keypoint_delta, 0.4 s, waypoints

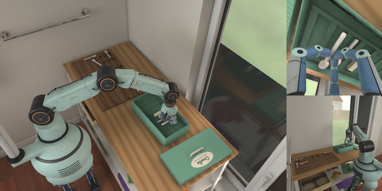R 144 1173 881, 0 100 0, -58 0 82, 5, tips 0 -17 133, 5 4 132, -7 4 133. Base. Camera 1274, 0 73 68, 100 0 0

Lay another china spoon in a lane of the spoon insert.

R503526500491500500497500492t500506496i493496494m507496494 B501500500
